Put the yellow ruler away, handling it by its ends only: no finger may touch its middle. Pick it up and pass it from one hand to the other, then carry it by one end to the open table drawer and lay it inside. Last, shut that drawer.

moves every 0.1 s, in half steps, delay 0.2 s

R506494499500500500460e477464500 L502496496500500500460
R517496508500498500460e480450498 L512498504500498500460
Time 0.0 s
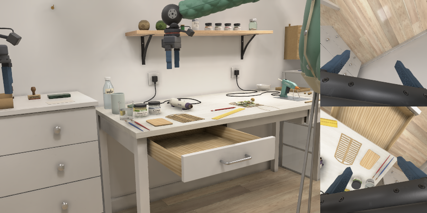C510 R518516568500600500469500405110e641428560 L394523438500600500469500405110e442477320

R528504515502492499460e496472498 L529502513502494499460
R545518531501484502460e501472494 L553508526501488497460
R563522548501478502500e503448489 L574508539501482497480
R576528562500474500500e512458488 L588512547501480494500
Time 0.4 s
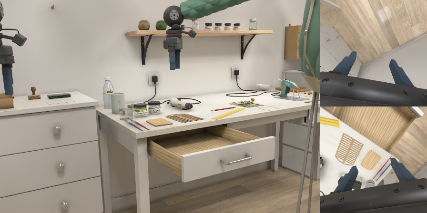C510 R520517570500600500471500404081e642424559 L397524440500600500471500404080e442478321

R578532562500472500500e510486494 L593514548501478494500
R579536564500470500500 L598516552501476494500
R579536564500470500500 L598516552501476494500
R580536566502472499500 L595514552501478494500
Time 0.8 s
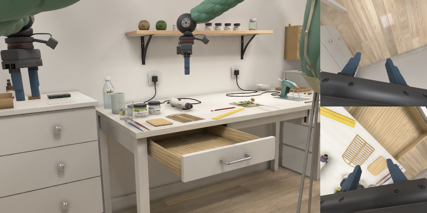C510 R536525585499600500492500400062e645410555 L416527451504600501487502401060e444483326

R578532562502472499500 L595514552501478494500
R579532564502472499500 L597514551501476494500e521530557
R580532566502472499500 L597516551501476494500e523528556
R578532565500472500500 L594514550501478494500
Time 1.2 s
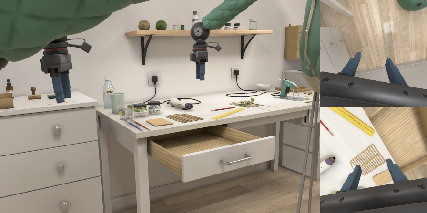C510 R553533600500600500513500401062e649407553 L437531463507600503505502400060e448491335

R578534565500470500500 L595514552501478494500
R578534565503470501500 L595514552501478494500
R580534566503470501500 L598516552501478494500
R580534566502472499500 L597516551501476494500e536532562
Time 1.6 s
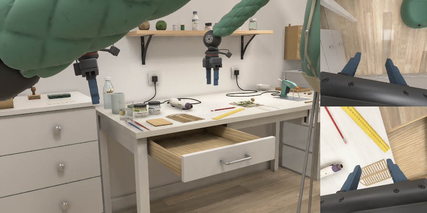C510 R569541615500600499534500406062e652409553 L457535475510599505522502402060e453498345

R579534564502472499500 L595514552501476494500e537528564
R578532565502472499500 L595512552503478493500e540528565
R579532567500470500500 L598514552503478493500
R580534566500470500500 L595514552502478496500
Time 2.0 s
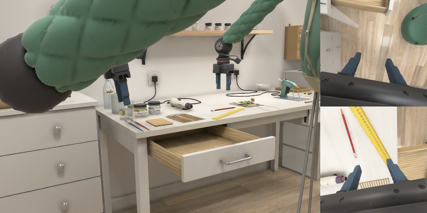C510 R586549629500600500553500415062e654414554 L477539487513599508538502408060e459504356

R580532566502472499500 L596514553502478496500
R572536559502474499500 L591512549501478494500
R563544553503476501500 L588514547501478494500
R547548539503482501500 L576512540502482496500e545516554
